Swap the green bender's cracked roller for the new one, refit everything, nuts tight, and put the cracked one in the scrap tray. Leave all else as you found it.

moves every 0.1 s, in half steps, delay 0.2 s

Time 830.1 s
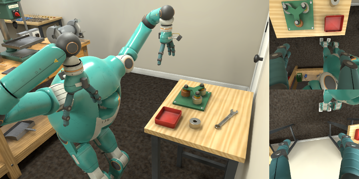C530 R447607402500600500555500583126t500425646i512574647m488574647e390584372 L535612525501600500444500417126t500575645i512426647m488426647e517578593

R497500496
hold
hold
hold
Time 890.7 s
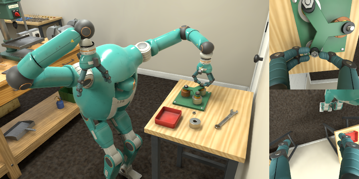C530 R451607446500600500568500573126t500425646i512574647m488574647e388585429 L592663537500600500429500570021t500520630i512481631m488482630e577603611

L500500500
hold
hold
Lt500496500i500504500m500504500
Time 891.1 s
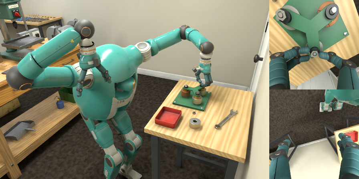C530 R451607446500600500568500573126t500425646i512574647m488574647e388585429 L592663537500600500464500593021t500520630i512481631m488482630e577602611

Lt500495500i500505500m500505500
Lt500500499i500505500m500505500
Lt500501499i500505500m500505500
Li500505500m500505500
Li500505500m500505500
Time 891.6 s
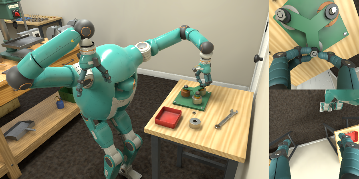C530 R451607446500600500568500573126t500425646i512574647m488574647e388585429 L592663537500600500463500593015t500519630i512487631m488487631e577602611

Li500505500m500505500
Li500505500m500505500
Lt500497499i500501499m500501499
Lt500495498i500502498m500502498
Lt500492497i500504497m500503497
Li500505497m500505497
L500500500500492500500t500492497i500507497m500506497
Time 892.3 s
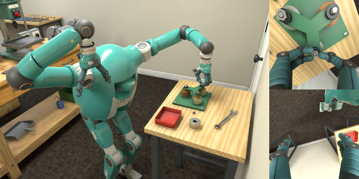C530 R451607446500600500568500573126t500425646i512574647m488574647e388585429 L592663537500600500463500593010t500518629i512490631m488491631e577602611

L500500500500452500500t500493497i500507496
L500500500500408500500m500507496
L500500500502386500500
L500500498502380498500
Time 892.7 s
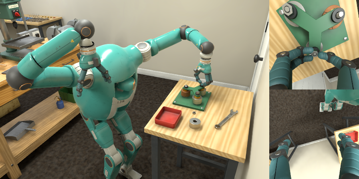C530 R451607446500600500568500573126t500425646i512574647m488574647e388585429 L592663537500600500442500581010t500517629i512490631m488491631e577602611

L500500498502380498500e498494502
L500500498500382498500
L499500496500382498500
L499500496500382498500
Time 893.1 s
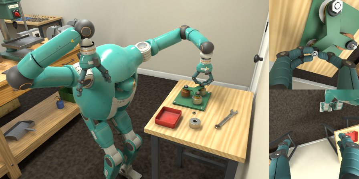C530 R451607447500600500568500573126t500425646i512574647m488574647e388585429 L593663538500600500400500506010t500517629i512490631m488491631e577602611

L499500496500382500500
L499500496502380500500e500494498
L501500494502380498500
L501500494502382498500
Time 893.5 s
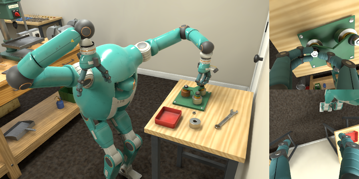C530 R451607447500600500568500573126t500425646i512574647m488574647e388585429 L592663538500600500432500427010t500517629i512490631m488490631e577602611

L503500495500382498500
L503500495500380498500
L503500495500380498500
L503500495502382498500e500494498
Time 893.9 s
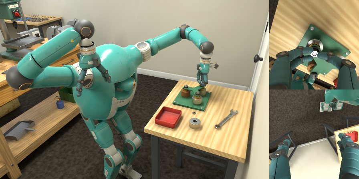C530 R451607447500600500568500573126t500425646i512574647m488574647e388585429 L592663538500600500514500401010t500517629i512490631m488490631e577601611

L503500495502382498500
L503500495502380498500
L504500497500380498500
L504500497500382498500
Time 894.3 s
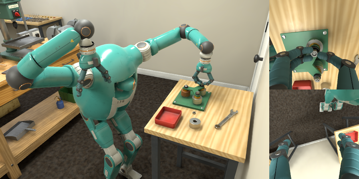C530 R451607446500600500568500573126t500425646i512574647m488574647e388585429 L592663538500600500586500449010t500516629i512490632m488490631e577601611

L504500497502382498500
L504502497502380498500e499492496
L504502499500380498500
L504500499500382498500
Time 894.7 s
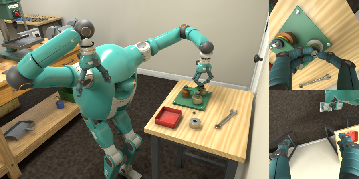C530 R451607446500600500568500573126t500425646i512574647m488574647e388585429 L592663537500600500594500534010t500516629i512490631m488490631e577601611

L504500499502382500500
L502500500502388500500
L502500500500430500500
L502502500500474500500
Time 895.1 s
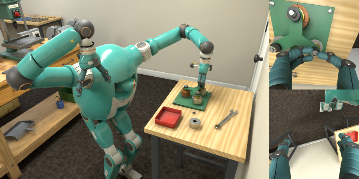C530 R451607446500600500568500573126t500425646i512574647m488574647e388585429 L592663537500600500533500594010t500517629i512490631m488490631e576600611

hold
hold
L502502500500504500500t500496499i500506497m500506497
L502502500500516500500t500498500i500502499m500502499
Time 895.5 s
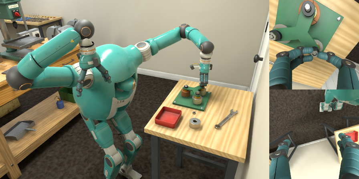C530 R451607446500600500568500573126t500425646i512574647m488574647e388585429 L592663537500600500512500599010t500517629i512490631m488490631e577600611

L502502500500556500500t500501500i500499500m500499500
L502502500500596500500t500502500i500498500m500497500
L502502500498614502500t500504500i500497500m500495500e498496502
L500500502498618502500t500505499i500496499m500495500
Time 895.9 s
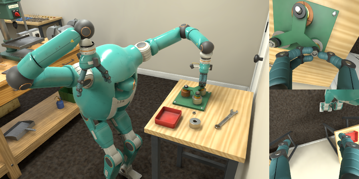C530 R451607446500600500568500573126t500425646i512574647m488574647e388585429 L592663537500600500540500592011t500518630i512489632m488490631e577600610

L500498500498618500500t500503500i500493499m500493500
L500500500498618500500t500499500
L500500500500618502500i500497500
L500500500500618500500
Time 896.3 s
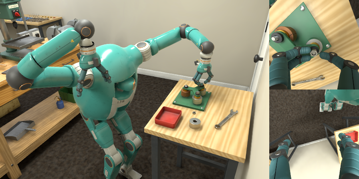C530 R451607446500600500568500573126t500425646i512574647m488574647e388585429 L592663537500600500596500528021t500522629i512483631m488484631e577600611

L500500498498620500500
L500500500498620502500e500496498
L500500500500618502500
L500500498498618500500
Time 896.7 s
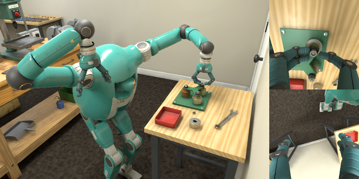C530 R451607446500600500568500573126t500425646i512574647m488574647e388585429 L593663537500600500582500443021t500520630i512481631m488481631e577601611

L500502500498618500500
L500500500498618502500
L500500500500618502500
L500500500500618500500e500496498
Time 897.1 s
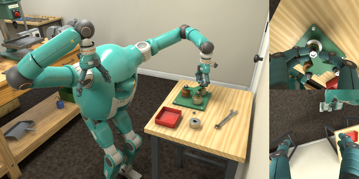C530 R451607446500600500568500573126t500425646i512574647m488574647e388585429 L593663537500600500508500400021t500520630i512481631m488481631e577601611

L500500500498618500500
L500498500498618502500
L500500500498618502500
L500500500498618502500
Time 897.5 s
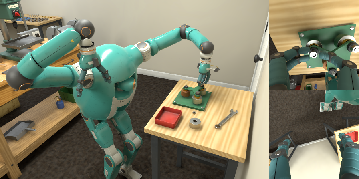C530 R451607446500600500568500573126t500425646i512574647m488574647e388585429 L592663537500600500428500431021t500520630i512481631m488481631e577601610

L500500500498618500500
L498500500498618500500e498496500
L498500500500618502500
L500500500500618502500
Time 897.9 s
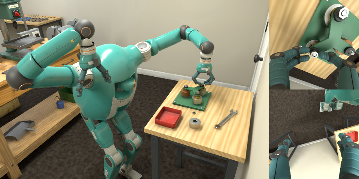C530 R451607446500600500568500573126t500425646i512574647m488574647e388585429 L592663537500600500401500512021t500520630i512481631m488481631e577602611

L502500500498618502500
L500500502498610500500
L500500502500570500500
hold
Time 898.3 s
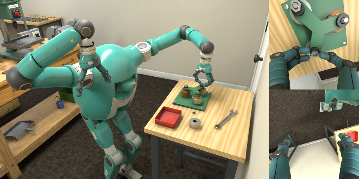C530 R451607446500600500568500573126t500425646i512574647m488574647e388585429 L592663537500600500445500584021t500520630i512481631m488481631e577602611

L500500498500504500500
hold
L500500500t500495500i500505500m500505500
Lt500494500
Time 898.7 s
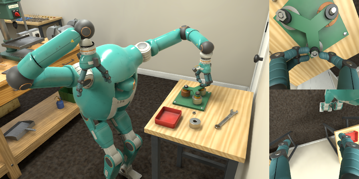C530 R451607446500600500568500573126t500425646i512574647m488574647e388585429 L592663537500600500464500593021t500520630i512481631m488481631e577603611

Li500505500m500506500
Lt500501500i500505500m500506500
Li500505500m500506500
Li500505499m500506499
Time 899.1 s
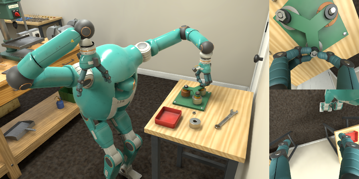C530 R451607446500600500568500573126t500425646i512574647m488574647e388585429 L592663537500600500464500593012t500516630i512486631m488487631e577603611

Li500506499m500506499
Li500505500m500501500
Lt500496498i500501499m500501498
Lt500493497i500502498m500503498
L500500502500492500500t500493496i500503497m500504497
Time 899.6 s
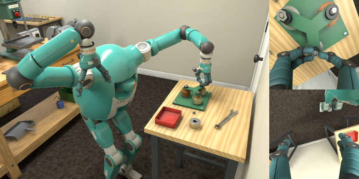C530 R451607446500600500568500573126t500425646i512574647m488574647e388585429 L592663537500600500464500593010t500518630i512492631m488492631e577603611

L500500500500450500500t500495498i500503498
L500500500500406500500t500495498i500504497m500506497e498494500
L500500500502386498500i500504498
L500500498502382498500
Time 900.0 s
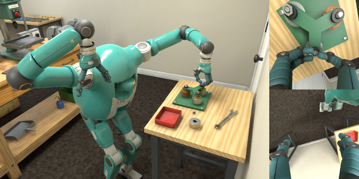C530 R451607446500600500568500573126t500425646i512574647m488574647e388585429 L592663537500600500441500581008t500516629i512491631m488491631e577603611

L500500498500382500500t500494498i500505497
L500500498500380500500t500493497i500506497m500507496
L499500496502380498500e500494498
L499500496502382498500
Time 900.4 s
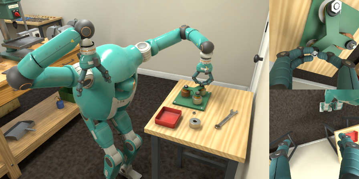C530 R451607447500600500568500573126t500425646i512574647m488574647e388585429 L593663537500600500400500507008t500516629i512491631m488491631e577602611

L499500496500382498500
L501500496500382498500
L501500496500380498500
L501500496500380498500
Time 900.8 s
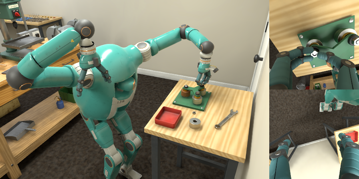C530 R451607447500600500568500573126t500425646i512574647m488574647e388585429 L592663538500600500432500427008t500516629i512491631m488491631e577601611

L501500496500382500500e499492496
L503502495500382500500
L503502495502380498500
L503502495502380498500
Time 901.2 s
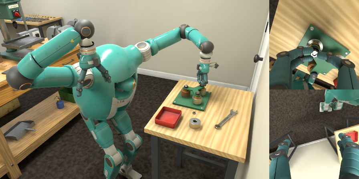C530 R451607447500600500568500573126t500425646i512574647m488574647e388585429 L592663538500600500514500401008t500515629i512490631m488490631e577601611

L503502495500380498500
L504502497500380498500
L504502497502382500500
L504502497502382500500e500494498
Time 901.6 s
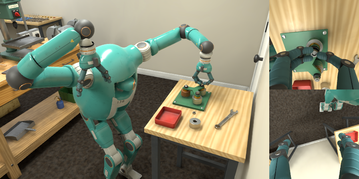C530 R451607446500600500568500573126t500425646i512574647m488574647e388585429 L592663538500600500586500449008t500515629i512490631m488490631e577601611

L504502497500380498500
L504502497500380498500t500495498i500507496m500509496
L504502497502382498500
L504502497502382500500
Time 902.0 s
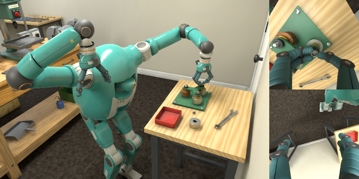C530 R451607446500600500568500573126t500425646i512574647m488574647e388585429 L592663537500600500594500535008t500515629i512490631m488490631e576600611

L504502499502380500500
L502502500502388498500
L502502500500430498500
L502502500500474500500
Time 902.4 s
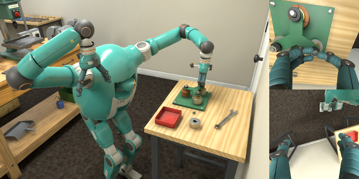C530 R451607446500600500568500573126t500425646i512574647m488574647e388585429 L592663537500600500533500594008t500516630i512491631m488491631e577600611

hold
hold
L502502500500504500500t500496498i500505497m500506497
L502502500500516500500t500498499i500502499m500502499e498492500
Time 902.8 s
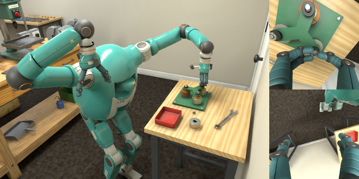C530 R451607446500600500568500573126t500425646i512574647m488574647e388585429 L592663537500600500512500599008t500516630i512491631m488491631e577601611

L502502502500556502500t500501500i500499500m500499500
L502502502498596502500t500502500i500498500m500497500
L502502500498614502500t500504500i500497500m500496500
L500502500498618500500t500505500i500496500m500495500
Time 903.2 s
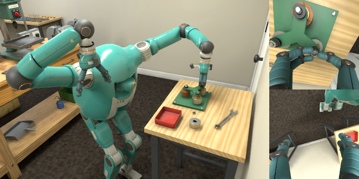C530 R451607446500600500568500573126t500425646i512574647m488574647e388585429 L592663537500600500540500592009t500517630i512490631m488491631e576600610

L500500500500618500500t500505500i500492499m500490500
L500500500500618500500t500501500i500492499m500493500
L502500500498618502500t500498500i500495499e500496498
L500500500498620502500i500499500
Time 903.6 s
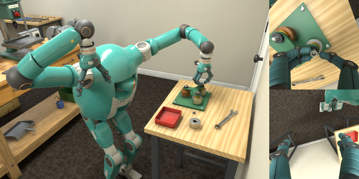C530 R451607446500600500568500573126t500425646i512574647m488574647e388585429 L592663537500600500596500528021t500522630i512484631m488484631e577601611

L500498498498618500500m500500499
L500500500500618500500
L500500500500618502500i500501500
L500500500498618502500
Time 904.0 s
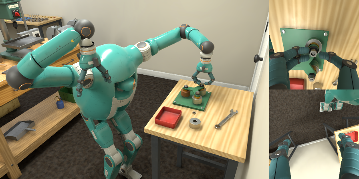C530 R451607446500600500568500573126t500425646i512574647m488574647e388585429 L593663537500600500582500443021t500520630i512481631m488481631e577601611

L500500498498618502500e500500500
L500500500498618500500
L500500498498618500500
L500500500498618500500
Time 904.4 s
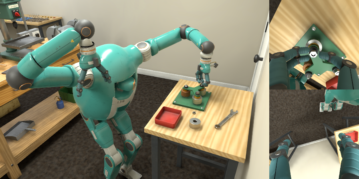C530 R451607446499600500568500573126t500425646i512574647m488574647e388585429 L593663537500600500508500400021t500520630i512481631m488482630e577601610

L500500500500618502500e500498500
L498500500500618502500
L498500500498620502500
L500502500498618500500
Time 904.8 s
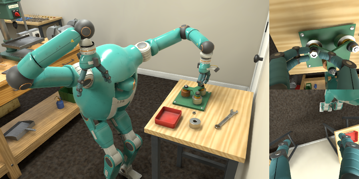C530 R451607446500600500568500573126t500425646i512574647m488574647e388585429 L593663537500600500428500430021t500520630i512481631m488482630e577602610

L500500500498618500500
L500500500498618502500e498494500
L500500502500618502500
L500498500498618500500
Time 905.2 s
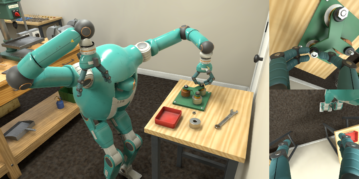C530 R451607446500600500568500573126t500425646i512574647m488574647e388585429 L592663537500600500401500512021t500520630i512481631m488482630e577602611

L500500500498618502500
L500500502500610502500
L500500500500570500500
hold
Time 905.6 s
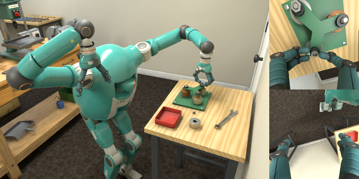C530 R451607446500600500568500573126t500425646i512574647m488574647e388585429 L592663537500600500445500584021t500520630i512481631m488482630e577602611

L500500500500504500500
hold
hold
Lt500496500i500504500m500504500
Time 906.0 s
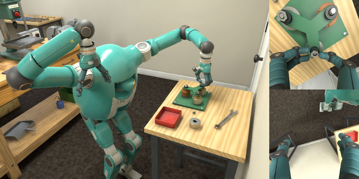C530 R451607446500600500568500573126t500425646i512574647m488574647e388585429 L592663537500600500464500593021t500520630i512481631m488482630e577602611

Lt500495500i500505500m500505500
Lt500498500i500505500
Lt500502499i500505500m500505500
Li500505500m500505500
Li500505500m500505500
Li500505500m500505500
